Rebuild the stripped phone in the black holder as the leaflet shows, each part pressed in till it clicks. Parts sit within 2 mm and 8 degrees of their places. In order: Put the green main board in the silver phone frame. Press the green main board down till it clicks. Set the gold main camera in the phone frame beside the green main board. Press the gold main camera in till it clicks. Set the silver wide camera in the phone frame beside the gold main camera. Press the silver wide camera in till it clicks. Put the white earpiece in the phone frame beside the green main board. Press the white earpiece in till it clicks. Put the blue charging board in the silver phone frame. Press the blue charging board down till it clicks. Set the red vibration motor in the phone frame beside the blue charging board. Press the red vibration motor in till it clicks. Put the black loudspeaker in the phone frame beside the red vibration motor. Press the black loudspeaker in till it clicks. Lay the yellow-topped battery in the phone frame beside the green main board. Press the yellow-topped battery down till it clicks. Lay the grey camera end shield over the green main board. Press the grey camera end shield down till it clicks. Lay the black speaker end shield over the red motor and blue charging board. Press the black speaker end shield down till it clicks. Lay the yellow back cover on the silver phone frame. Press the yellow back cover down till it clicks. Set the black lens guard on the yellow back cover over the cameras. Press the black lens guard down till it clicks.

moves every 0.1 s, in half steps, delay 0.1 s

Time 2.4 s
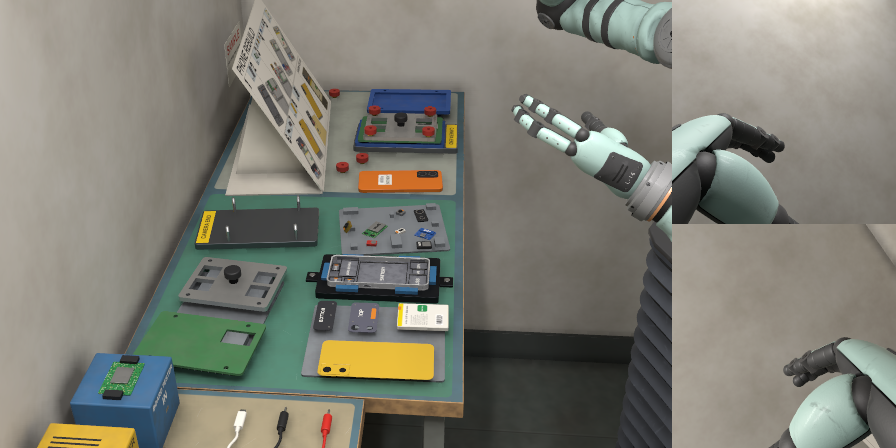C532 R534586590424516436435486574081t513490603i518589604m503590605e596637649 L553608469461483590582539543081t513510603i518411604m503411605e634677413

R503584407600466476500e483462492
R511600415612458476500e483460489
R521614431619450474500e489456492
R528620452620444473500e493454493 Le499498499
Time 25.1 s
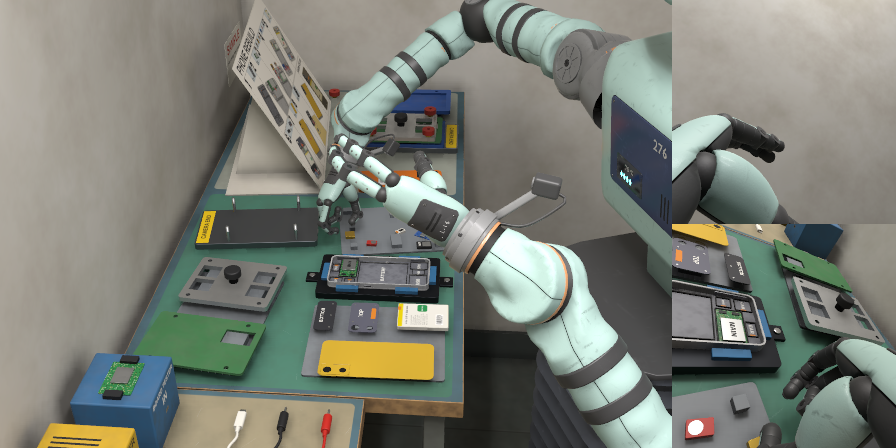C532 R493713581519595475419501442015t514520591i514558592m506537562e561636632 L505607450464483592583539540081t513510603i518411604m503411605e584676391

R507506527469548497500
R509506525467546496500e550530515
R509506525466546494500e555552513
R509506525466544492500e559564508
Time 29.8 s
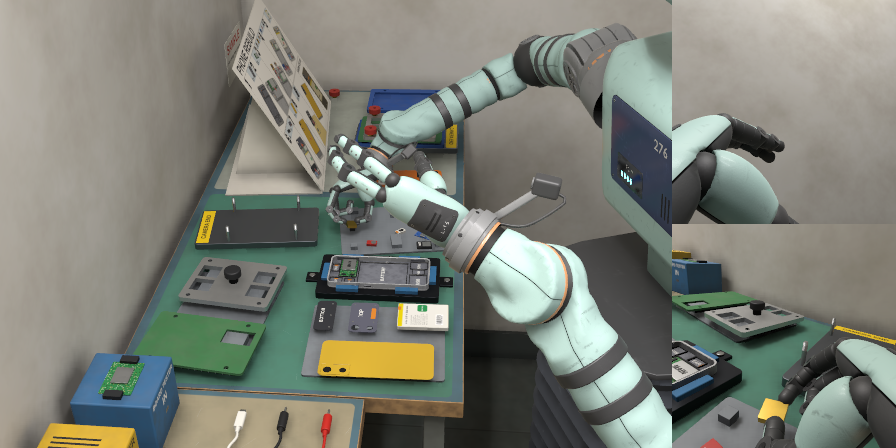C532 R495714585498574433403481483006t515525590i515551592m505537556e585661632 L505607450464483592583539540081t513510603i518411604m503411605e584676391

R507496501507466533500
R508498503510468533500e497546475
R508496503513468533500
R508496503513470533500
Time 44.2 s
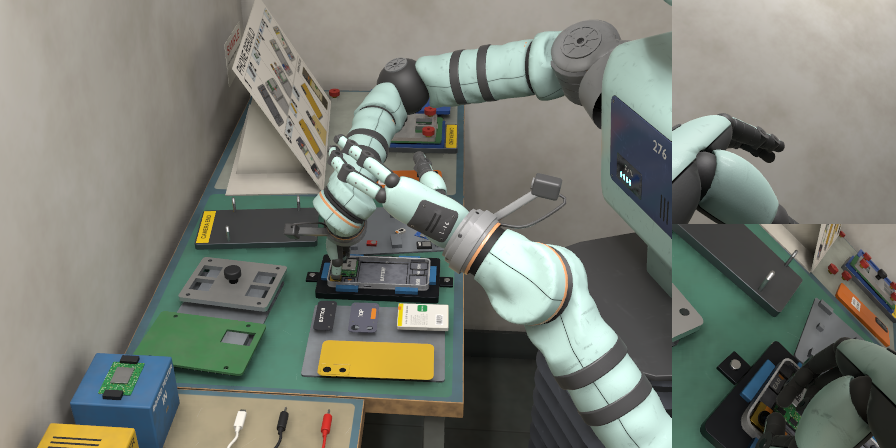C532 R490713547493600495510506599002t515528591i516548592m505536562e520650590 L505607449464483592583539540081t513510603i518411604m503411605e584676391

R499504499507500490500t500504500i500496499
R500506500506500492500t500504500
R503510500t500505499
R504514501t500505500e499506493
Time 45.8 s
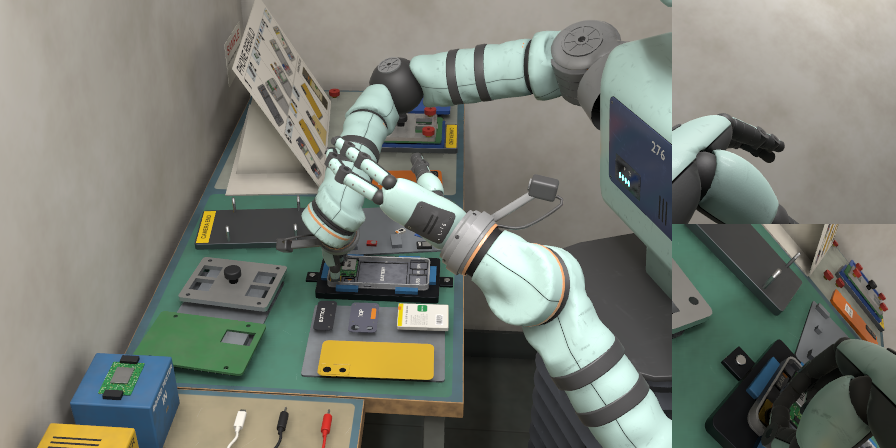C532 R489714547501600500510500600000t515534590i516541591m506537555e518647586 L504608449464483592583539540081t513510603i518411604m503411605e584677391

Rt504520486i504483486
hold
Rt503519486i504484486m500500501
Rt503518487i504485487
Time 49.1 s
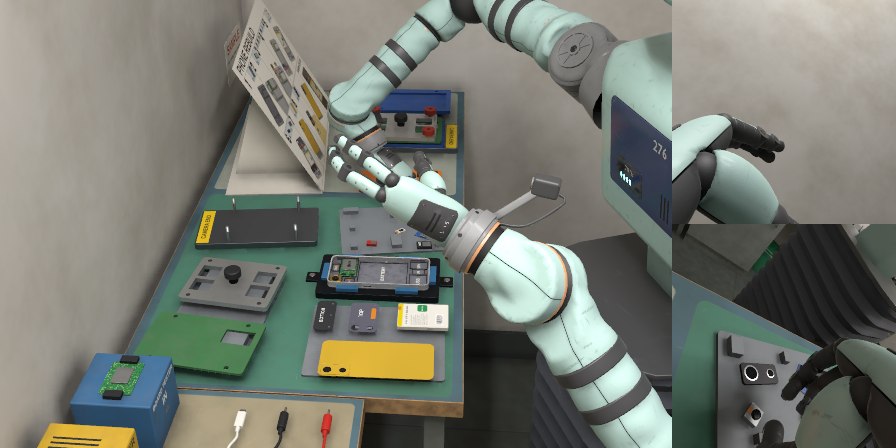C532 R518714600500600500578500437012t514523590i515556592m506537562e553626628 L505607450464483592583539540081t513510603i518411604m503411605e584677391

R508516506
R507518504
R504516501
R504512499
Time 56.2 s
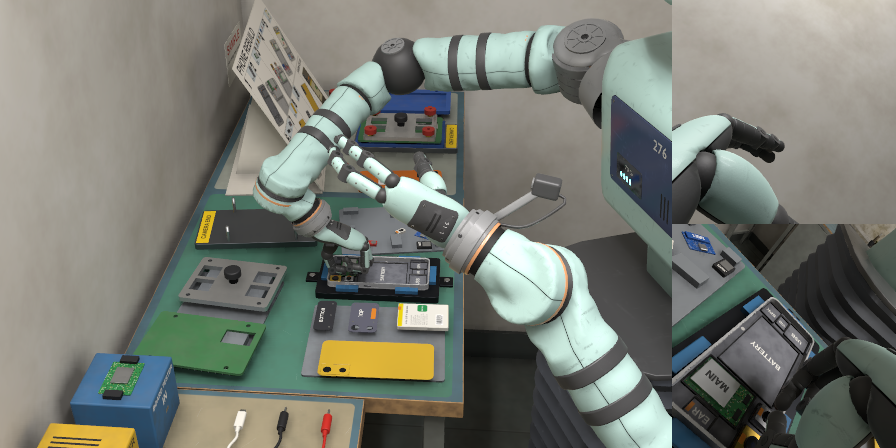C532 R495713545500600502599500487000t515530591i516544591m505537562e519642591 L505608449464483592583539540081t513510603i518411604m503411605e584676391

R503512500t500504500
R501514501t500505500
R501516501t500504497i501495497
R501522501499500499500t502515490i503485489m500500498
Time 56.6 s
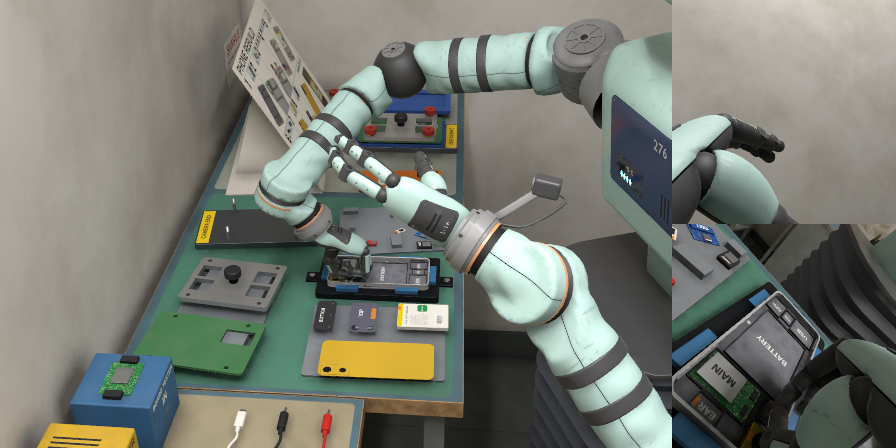C532 R495716545499600501599501487000t515533591i516543591m506537562e519644591 L505607449464482592583539540081t513510603i518411604m503411605e584676391

R501526501t504522483i505479482m500500497
Rt505525481i506477480
Rm500500497
R501512504
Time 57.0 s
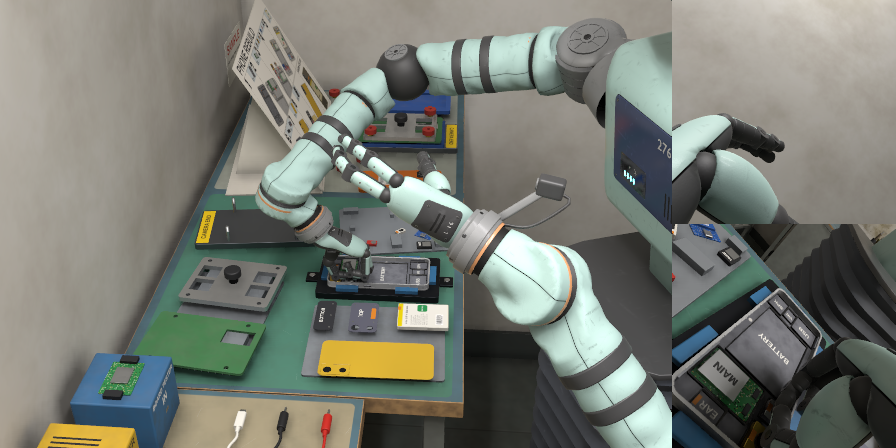C532 R495716545499600500599501486000t515534588i517542589m506537560e519645590 L506607449464482592583539540081t513510603i518411604m503411605e584676391

R501502504m500500497
R500488503
R500476500t505525480i506478479m500500497
R501470496t504522483i505481483
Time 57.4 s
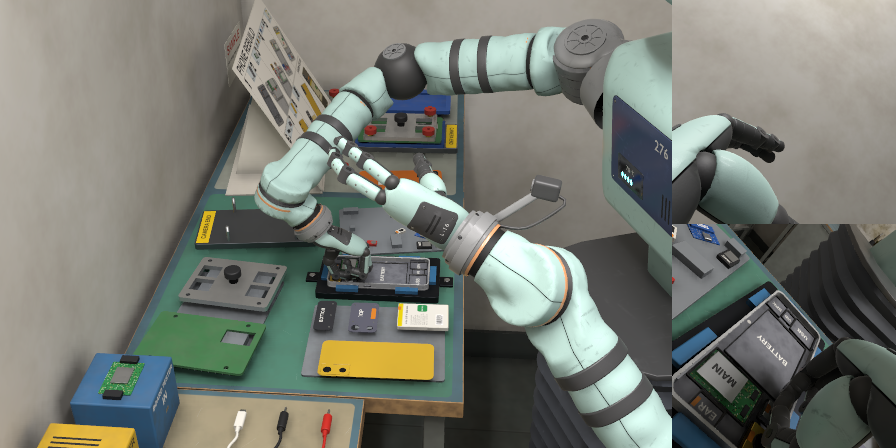C532 R495715545500600500599500487000t515534590i516541591m506537557e519644591 L504608449464483592583539540081t513510603i518411604m503411605e584676391

R504472493t503518488i504485488m500500498
R504482496t503517488
Rm500501500
Rt503519487i504484487m500500501
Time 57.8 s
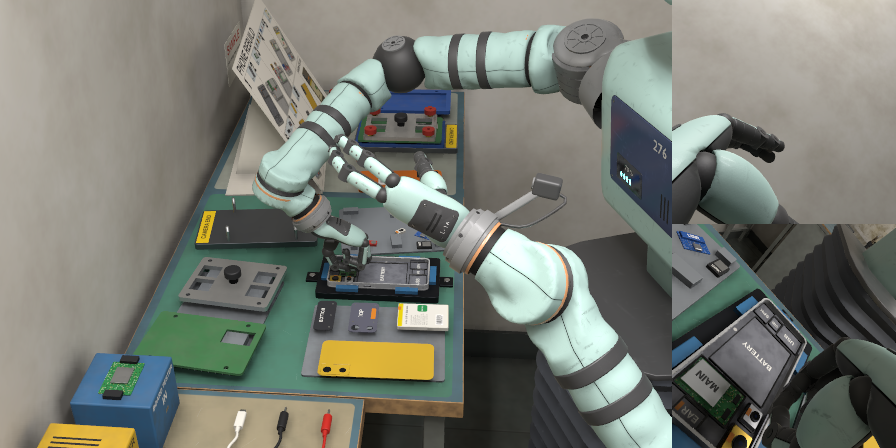C532 R495711544500600500599500487000t514534590i516541591m506537554e519641591 L505607449464482592583539540081t513510603i518411604m503411605e584676391

Rt504521484i505482484
Rt503519486i504484486m500501498
R503496500t502514489i503488489m500500498
R506496506500498500500t502512491i503491491
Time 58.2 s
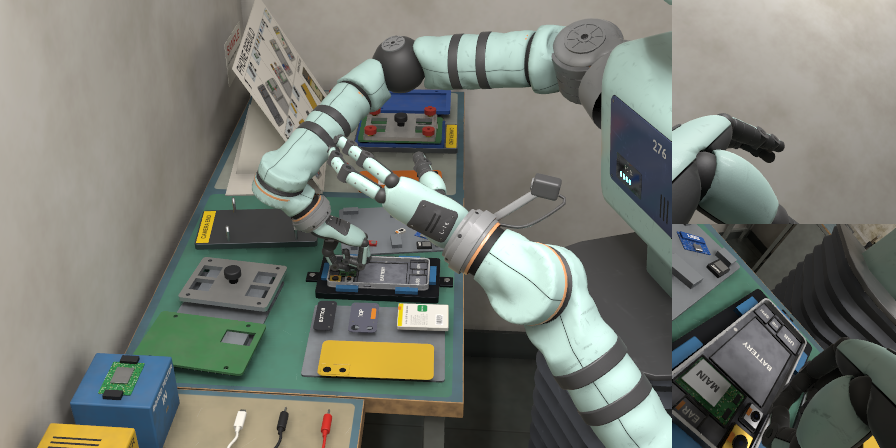C532 R494711544500600500599500487000t514535591i516541591m506537555e519641591 L505608449464483592583539540081t513510603i518411604m503411605e584676391

R513498518500492500500t501502496i501501497m500500502
R523498537500484500500t500489500i499514501m500499505
R537496559500472500500t499482501i498519502m499499508
R550496578500464500500t499485502i498515502
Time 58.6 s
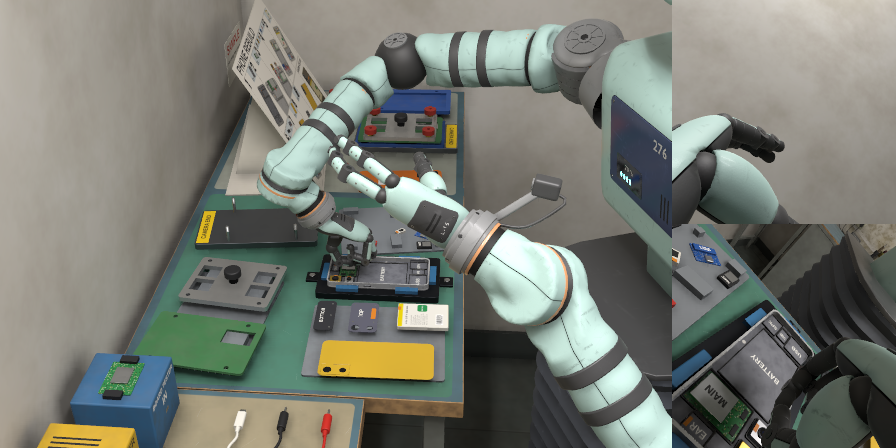C532 R497711548500600500600500493000t515533589i517546590m506537555e521640595 L505608449464482592583539540081t513510603i518411604m503411605e584676391

R555498589500460500500m500500504
R555498589500458500500t500498500
R554498588501460499500i499500500
R548500579501466499500
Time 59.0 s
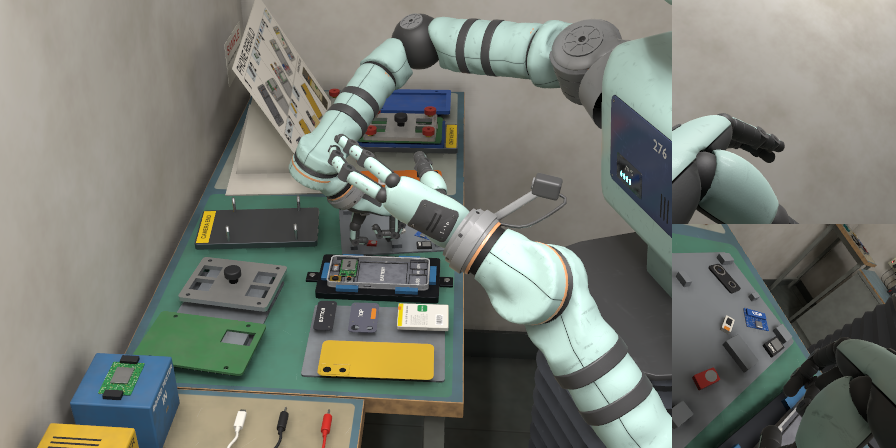C532 R508711566499600499597501522017t514519591i515560592m505536562e529637608 L505607450464483592583539540081t513510603i518411604m503411605e584676391

R540504565501474499500t500501500i500499500
R531508548501484499500
R524512535t500501500i500499499
R514510523
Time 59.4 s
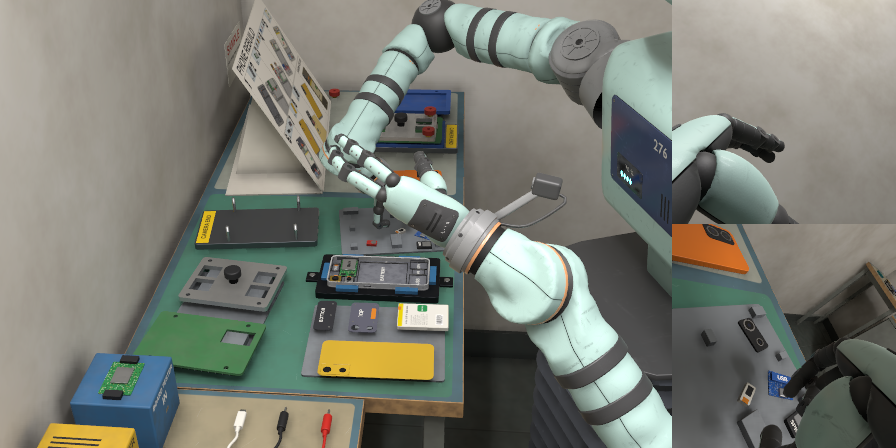C532 R517712581500600500591500541016t514519590i514560592m505536562e537634617 L505607450464483592583539540081t513510603i518411604m503411605e584676391

R507502510i500499500
hold
hold
hold
R500506503
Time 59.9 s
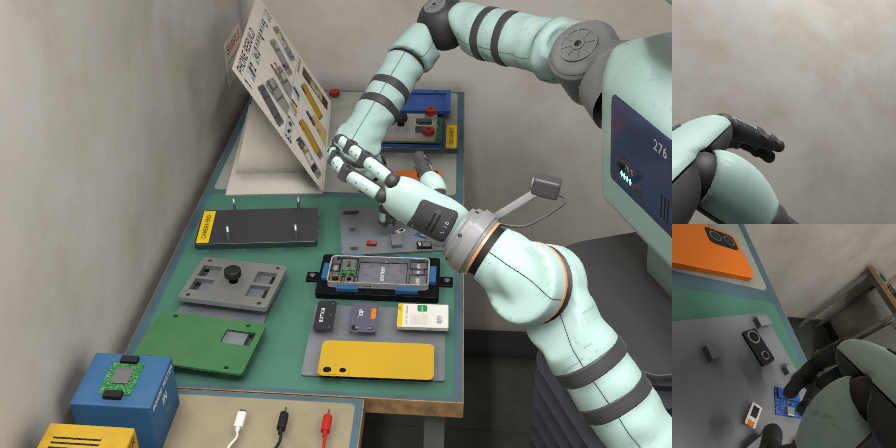C532 R518713584500600500591500542015t514520590i514559592m505536562e539634619 L505607450464483592583539540081t513510603i518411604m503411605e584676391

R499514507500498500500
R500516508
R500516506
R501516504
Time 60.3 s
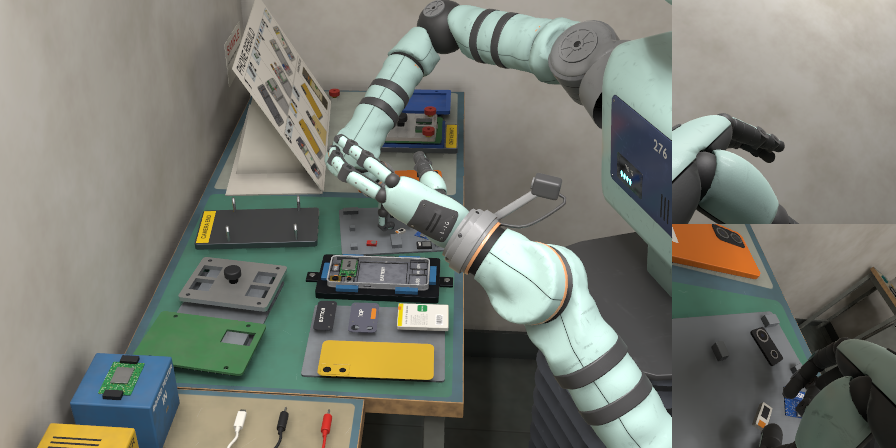C532 R518716585500600500591500542015t514520590i514559592m505536562e539636619 L505608450464483592583539540081t513510603i518411604m503411605e584676391

R501512501
R501504499
hold
hold
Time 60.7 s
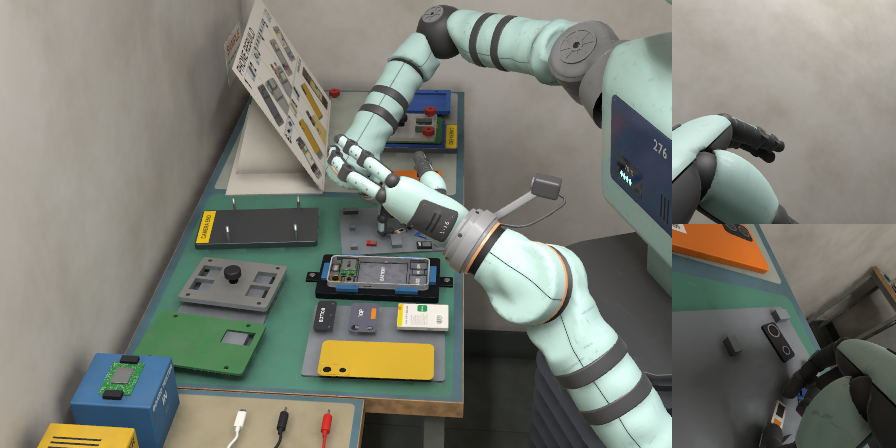C532 R518719586500600500591500542015t514520590i514559592m505536562e539638618 L505607450464483592583539540081t513510603i518411604m503411605e584676391

Rt500502500i500497500
Rt501504500i501495500
Rt501504500i501495500
Rt501504500i501495500
Ri500495500
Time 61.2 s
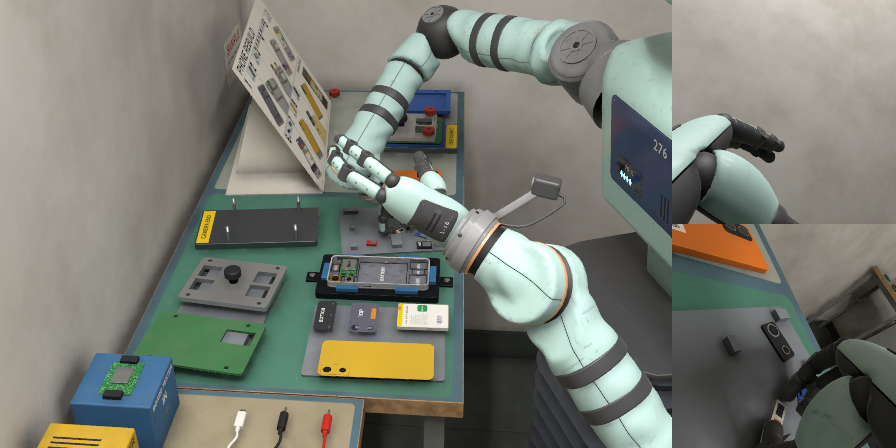C532 R518719586500600500591500542010t515523590i515554592m505536562e539638618 L505607450464483592583539540081t513510603i518411604m503411605e584676391

Rt500502500i500495500
Rt499499499i500499499
Rt500501499i501497498m500500499
Rt500502499i501497498m500500497
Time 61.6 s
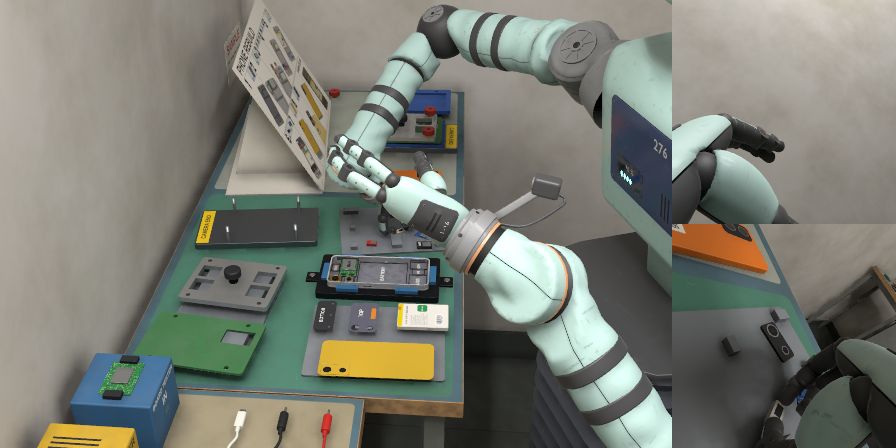C532 R518719586500600500591500542007t515524591i515551592m506536562e539638618 L505607450464483592583539540081t513510603i518411604m503411605e584676391

R501486501t500504499i500496499
R501474501m500500497
R500470497500504500500m500500497
R499472493500510500500i501495498
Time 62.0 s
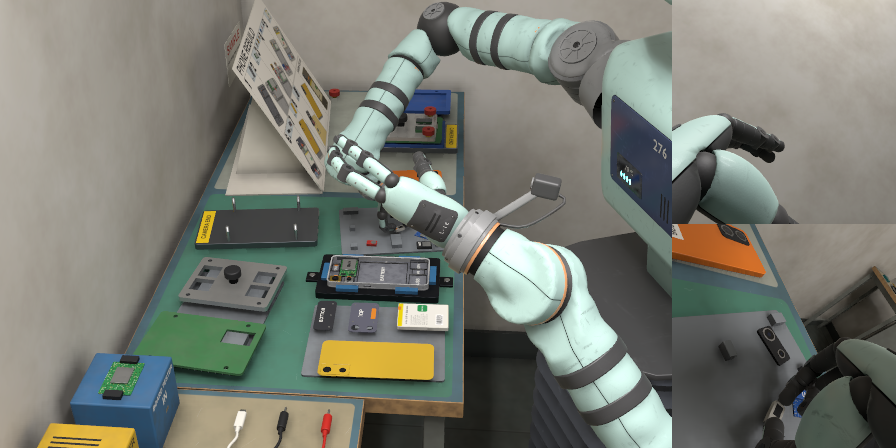C532 R518717586500600500591500542007t515524591i515551592m506536559e539636619 L505608450464483592583539540081t513510603i518411604m503411605e584676391

R489482486500528500500m500500497
R479492476500550500500
R472496469500566500500
R466496463500578500500
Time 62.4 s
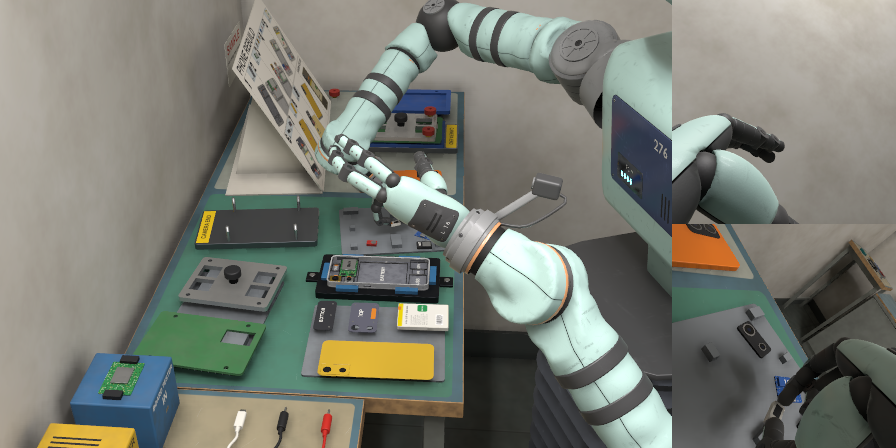C532 R515713583500600500598500522006t514524591i515550592m506536555e538635618 L505607449464483592583539540081t513510603i518411604m503411605e584676391

R463494460500582500500m500501499
R466494460500582500500
R466496460500582503500e500498500
R465496462500584503500
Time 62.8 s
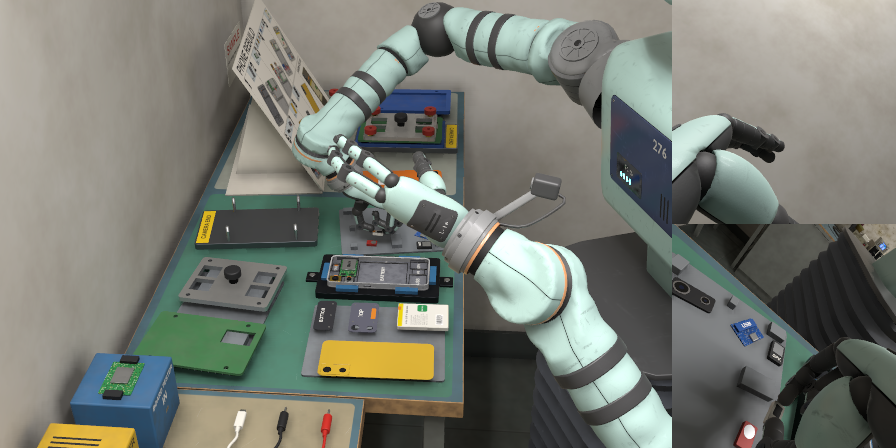C532 R507713574501600500592499462007t514524591i515550592m506537554e537636617 L505608450464483592583539540081t513510603i518411604m503411605e584676391

R465494462499584501500
R465494462499582501500
R465496462499582501500
R466496460499582501500e508490508
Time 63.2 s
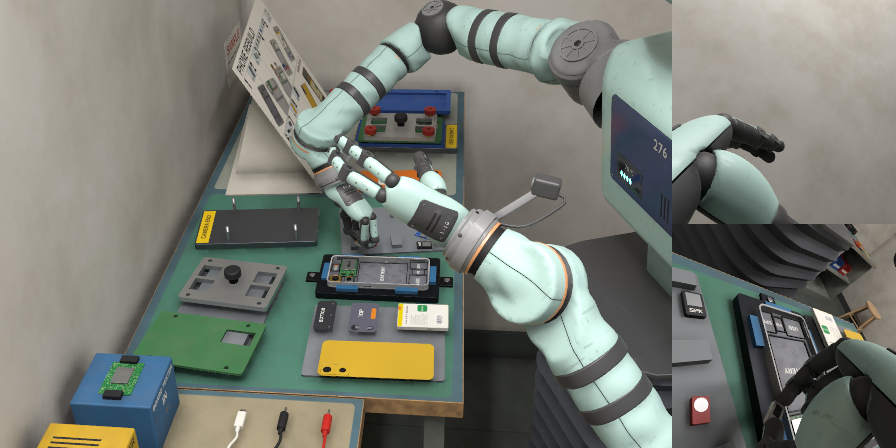C532 R497712565501600500545500411007t514524591i515550592m506537554e539636619 L505608450464483592583539540081t513510603i518411604m503411605e584676391

R467494462500580503500
R472494466500572503500
R480496475499552501500
R489496483499532501500
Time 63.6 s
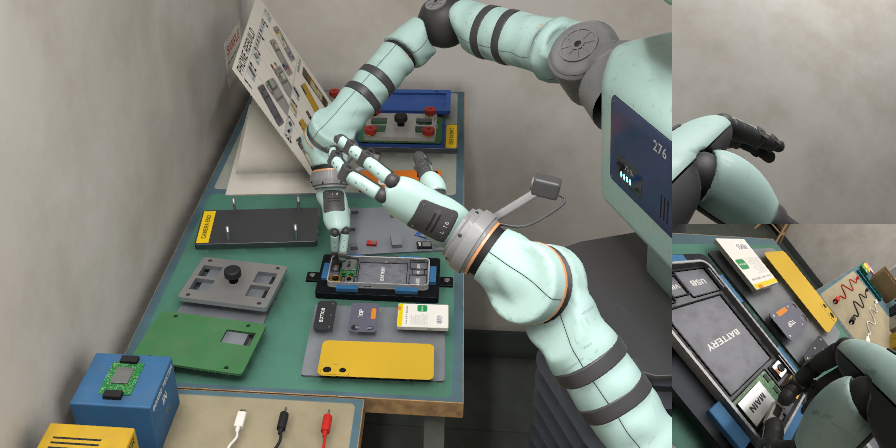C532 R491712558501600500495500400007t514524591i515550592m506537554e540633619 L505608450464483592583539540081t513510603i518411604m503411605e584677391

R497496492499516501500
hold
R503498500
hold
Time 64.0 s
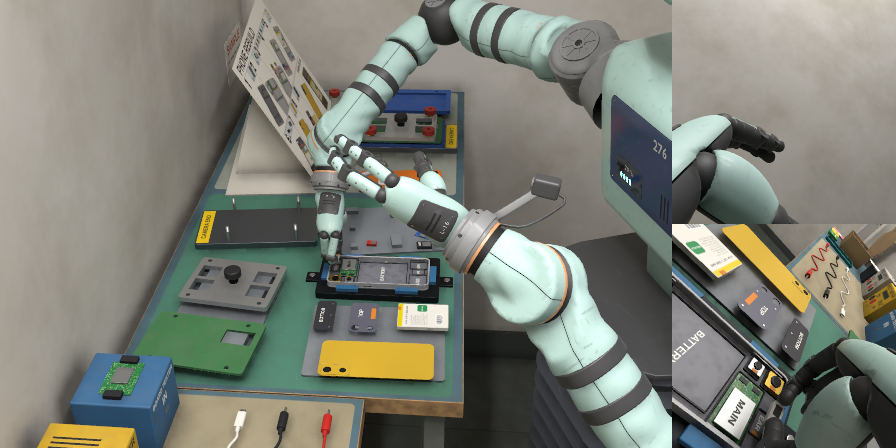C532 R489712556500600499479499402007t514524591i515550592m506537554e540632619 L505608450464483592583539540081t513510603i518411604m503411605e584676391

hold
hold
R500506500500502494500
R499516501501504490500
R499516501
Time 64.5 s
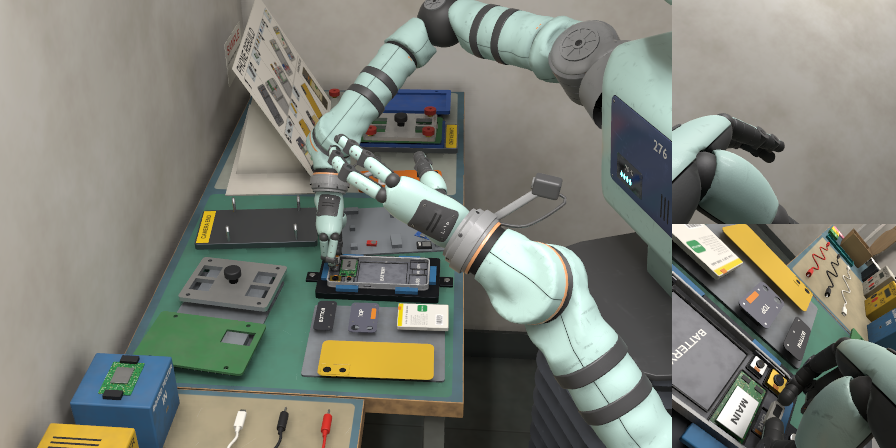C532 R488713556503600499479500402007t514524591i515550592m506537554e539633619 L505607449464483592583539540081t513510603i518411604m503411605e584676391

R501510501500500497500
R503504500
hold
hold
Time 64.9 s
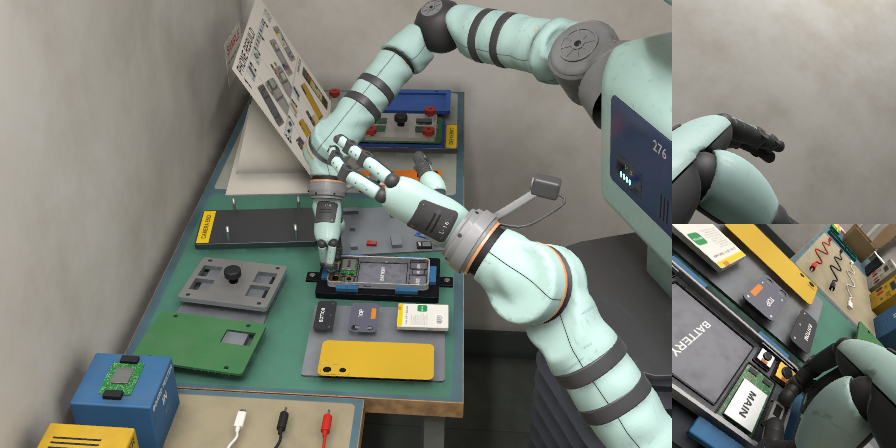C532 R488716556505600500478501402007t514524591i515550592m506537554e538635618 L505608450464483592583539540081t513510603i518411604m503411605e584677391

hold
Ri501497498
Rt500501500i500499500
Rt500499500i500501500
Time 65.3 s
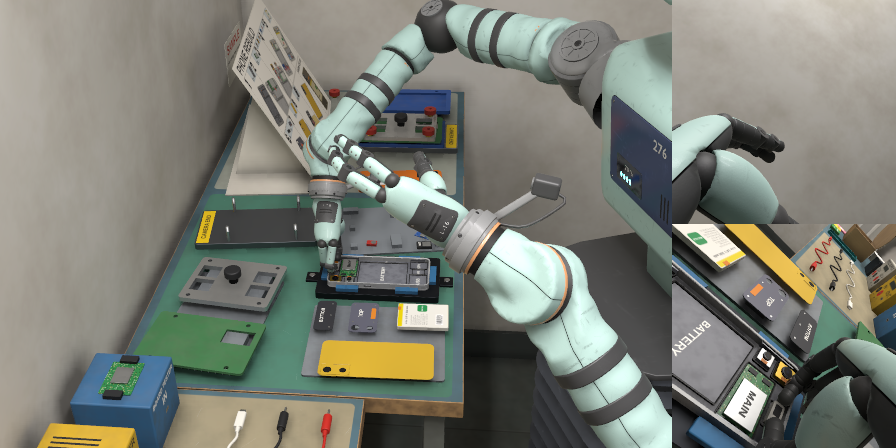C532 R488716556505600500478501402007t514524591i515551592m506537554e538635618 L505608450464483592583539540081t513510603i518411604m503411605e584677391

Rt500498500
Rt500497500i500503500
Rt500499500i499505500m500499503
Rt500501500i499504500m500500505
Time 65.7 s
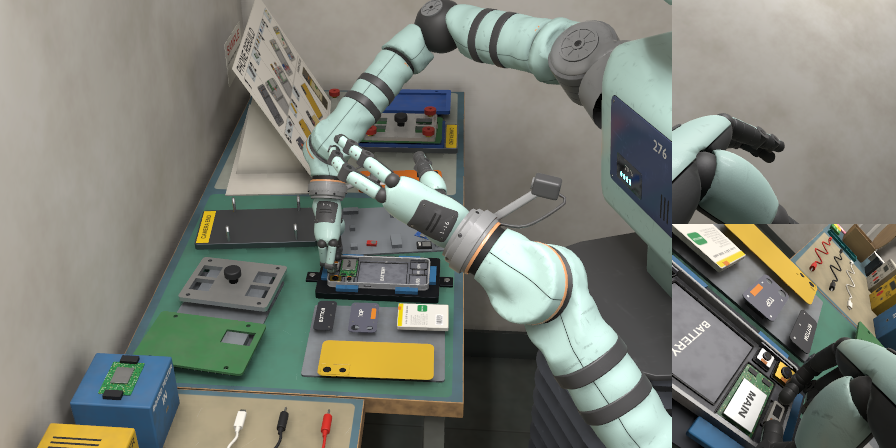C532 R488716556505600500478501402011t514522591i515553592m506537555e538635618 L505608450464483592583539540081t513510603i518411604m503411605e584677391

Rm500499506
R503496500i500500499m500500505
R503488500
R500480500
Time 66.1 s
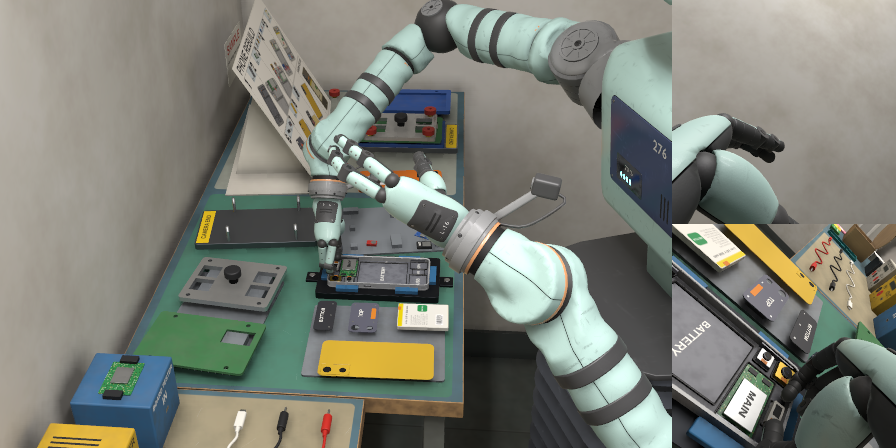C532 R488716556505600500478501402010t514523591i514555592m506536561e538635618 L505608450464483592583539540081t513510603i518411604m503411605e584677391

R497476500
R494476500
R497484500
hold
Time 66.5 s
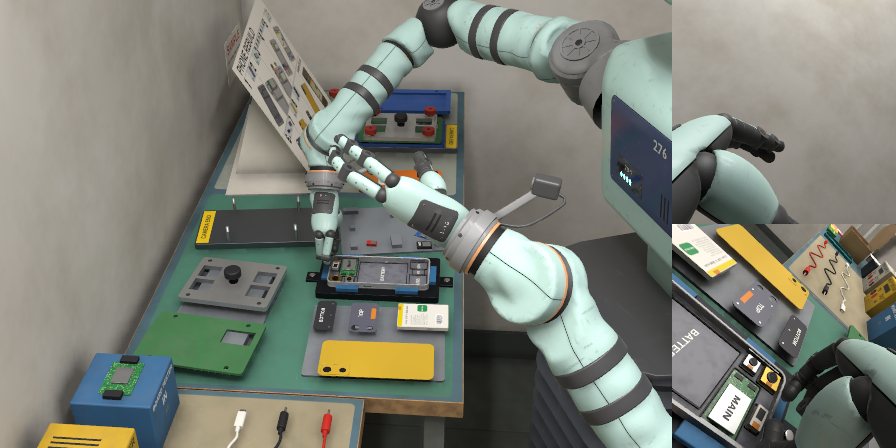C532 R487711556505600500478501402010t514524591i515555591m506537562e539633618 L505607450464483592583539540081t513510603i518411604m503411605e584677391

hold
R503500500500500503500t500502499i500498500
R503502500t500505499i500495500
R504504499500500503500t500504500
R504506499500500503500t500503500i500495500
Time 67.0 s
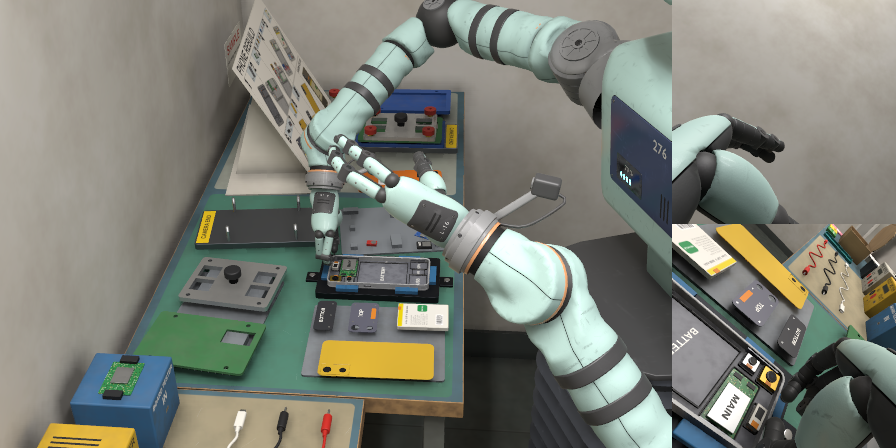C532 R487712556504600500478500402007t514525590i515553591m506537562e539633619 L505608450464483592583539540081t513510603i518411604m503411605e584677391

R506506500500500503500i500495500
R506504500501500504500t500502500i500495500
R504504499501500504500t500502500i501495500
R504504499500500503500t500503500i501495500e497498497
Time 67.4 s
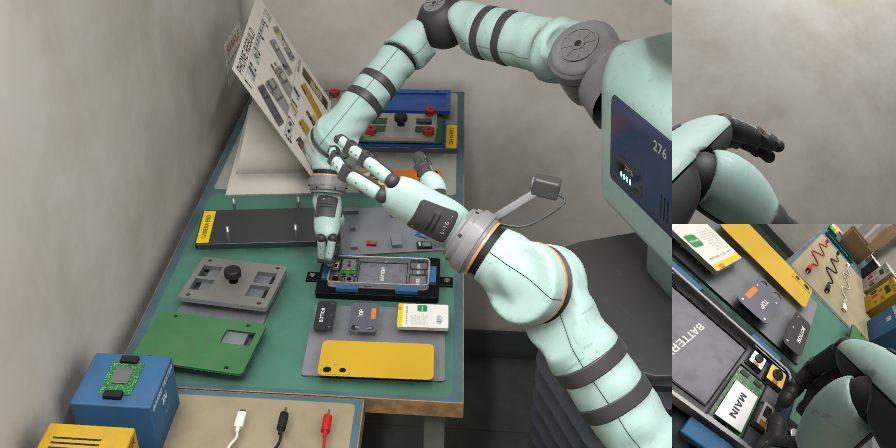C532 R488714556502600500478500402001t515529590i515547592m506537562e539634619 L505608450464483592583539540081t513510603i518411604m503411605e584677391

R503508500500500503500t500504500
R503512500t500504500
R503516500t500504500
R503518500t500504500
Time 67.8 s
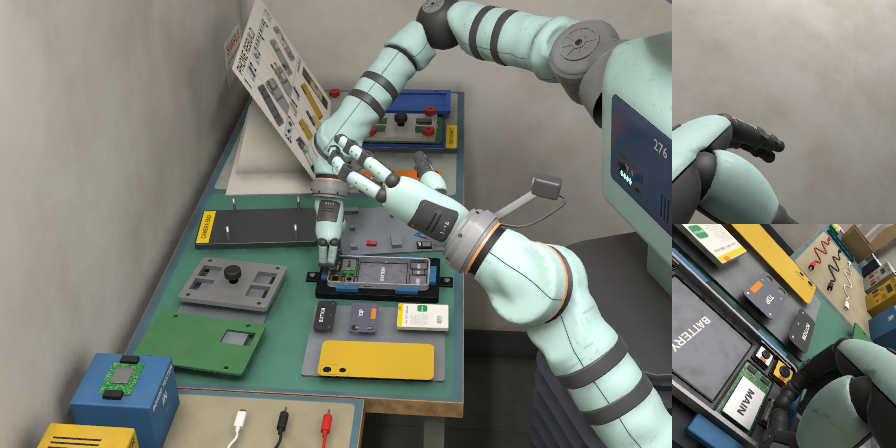C532 R488716556500600500478500402000t515532590i516543591m506537562e539634619 L505607449464483592583539540081t513510603i518411604m503411605e584676391

R503522500
R501526501
R503528503
R503526503
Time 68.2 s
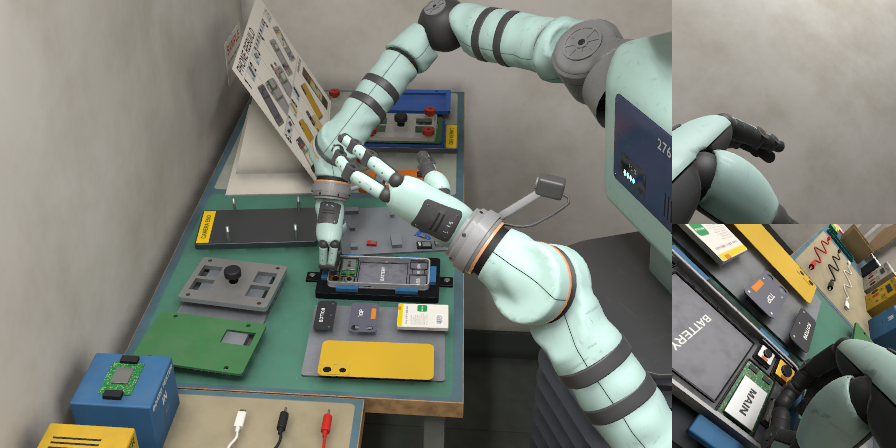C532 R488716556499600500478499403000t514533589i517542590m506537562e539635618 L506607449464482592583539540081t513510603i518411604m503411605e584676391

R503516503
R503504503t500500502
R501490501t502508496i501493496m500500499
R500478503t504518487i504483487m500500497
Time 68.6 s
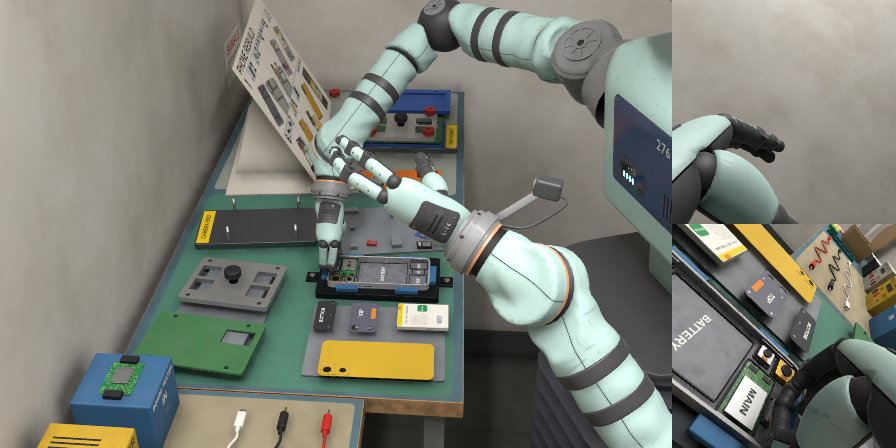C532 R488716556500600500478500402000t514534590i517542590m506537562e539635618 L505608449464482592583539540081t513510603i518411604m503411605e584676391

R497470503t506526478i506478477
R499472501i506478478m500500497
R500482500m500500497
Rt506525478i506477477
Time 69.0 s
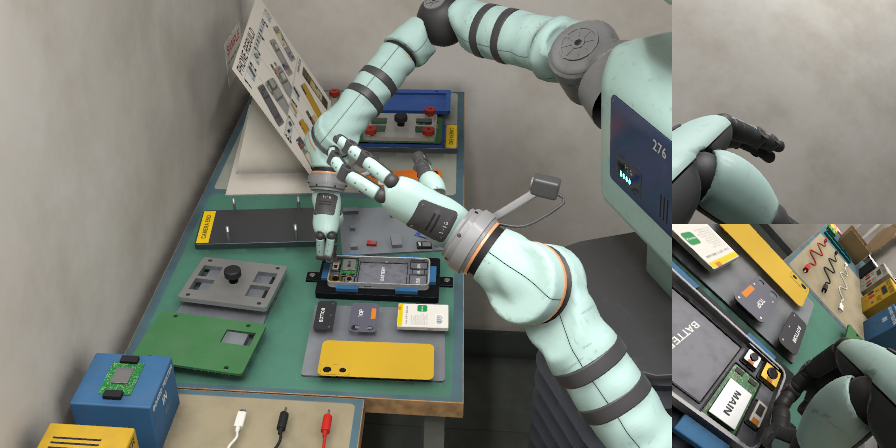C532 R487712556500600500478500402000t514535590i516542591m506537559e539632619 L505607450464483592583539540081t513510603i518411604m503411605e584676391

Rt506525479i506478478m500500497
Rt505522482i505480482
Rt504518486i504484486m500500498
Rt503514489i503487489m500500498
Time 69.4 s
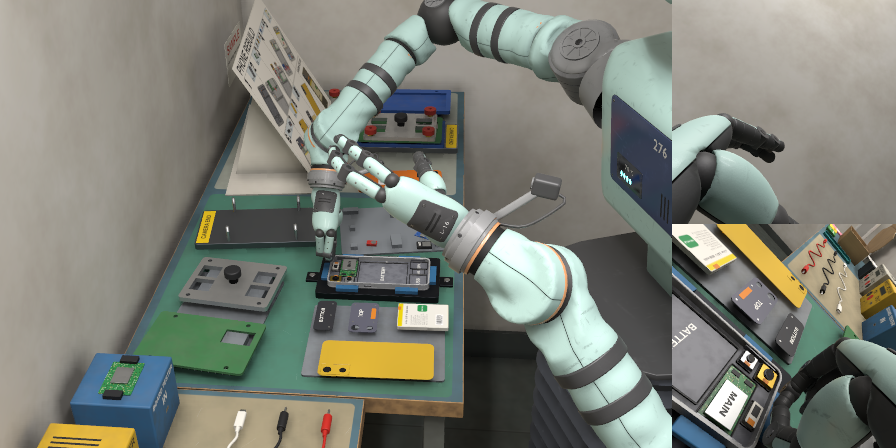C532 R487711556500600500478500402000t514535590i516542591m506537555e539632619 L505608450464483592583539540081t513510603i518411604m503411605e584676391

R503496500t502513490i503489490
R510496504500494500500t502507494i502495494m499500500
R520496511500484500500t500493499i500509500m500500504
R537498523500466500500t499480500i498521501
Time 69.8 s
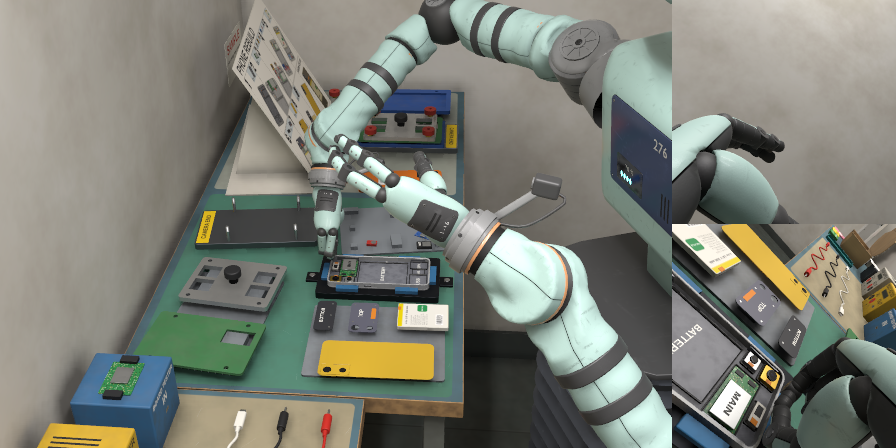C532 R489711558500600500484500401000t514534589i516544590m505537555e541632620 L505607449464483592583539540081t513510603i518411604m503411605e584676391

R557498534500448500500t499479502i498522502m500500507
R571498545500434500500t499484502e516494513
R578498549500426500500t500494500i499505500m500500504
R579496551501424499500m500500502
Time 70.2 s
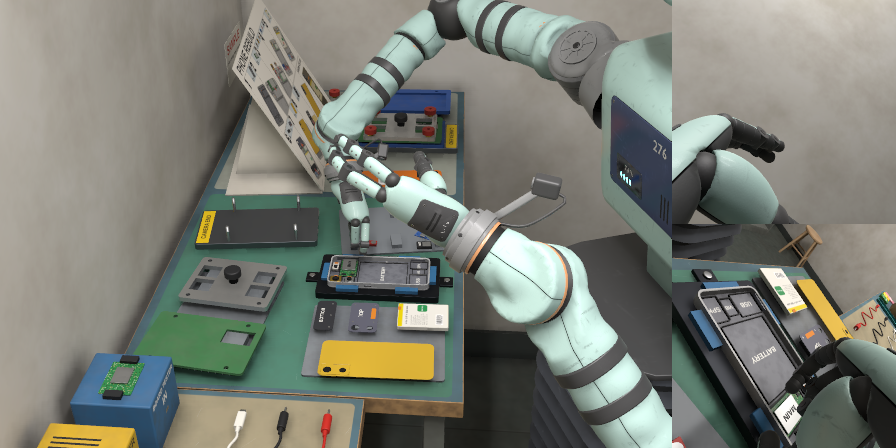C532 R501711565499600500523500403024t513514591i514565592m505536561e544631623 L505608450464483592583539540081t513510603i518411604m503411605e584677391

R579496551501424499500
R578498549500428497500t500501500
R571498545500434497500i500499500
R561502538501448499500
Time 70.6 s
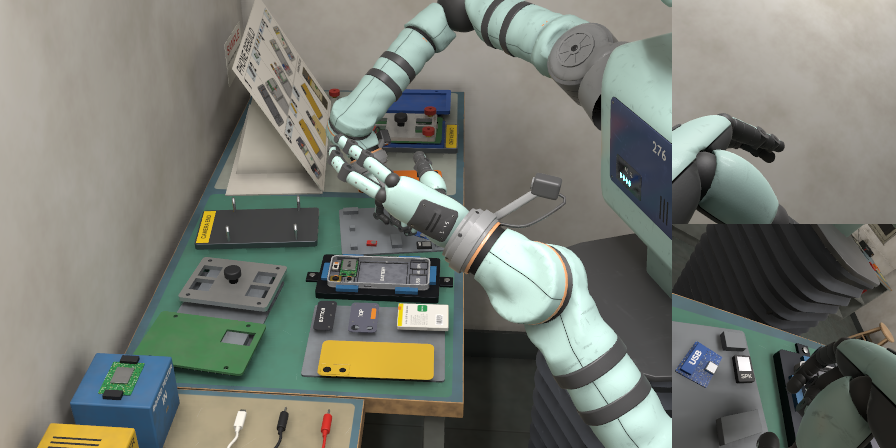C532 R517711576499600499571500429024t514514590i514565592m505536563e549629626 L505607450464483592583539540081t513510603i518411604m503411605e584677391

R551506531501466499500
R541508524501484499500t500501500i500499500
R531508520
R520506511
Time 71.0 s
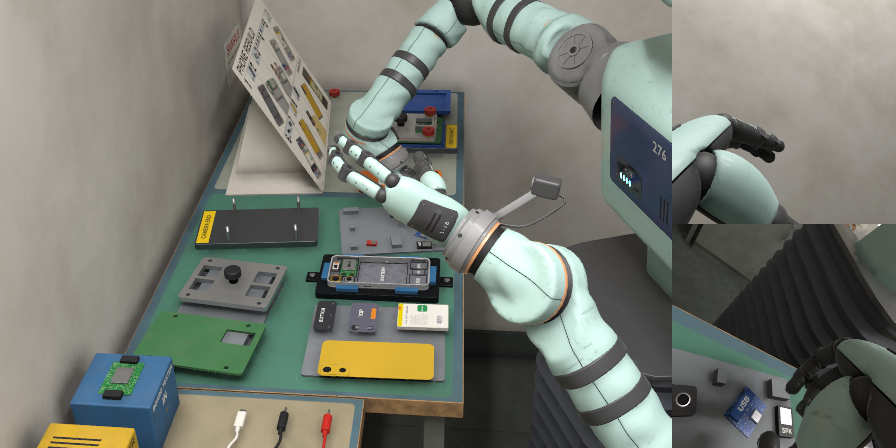C532 R527713582500600499584500446023t513515591i514564592m505536563e552627628 L505607450464483592583539540081t513510603i518411604m503411605e584677391

hold
hold
hold
hold
R503504503
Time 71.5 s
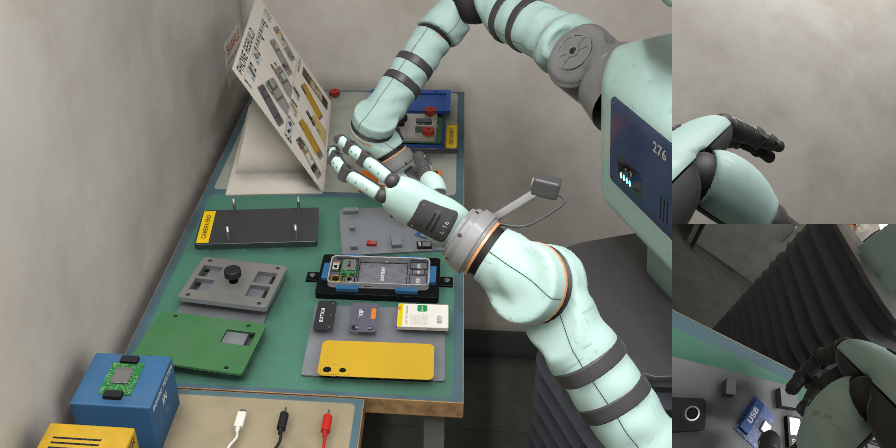C532 R529714583500600500584500446022t513515590i514563592m505536563e554627628 L505608450464483592583539540081t513510603i518411604m503411605e584677391

R507512507
R507516507
R504516507
R504514504
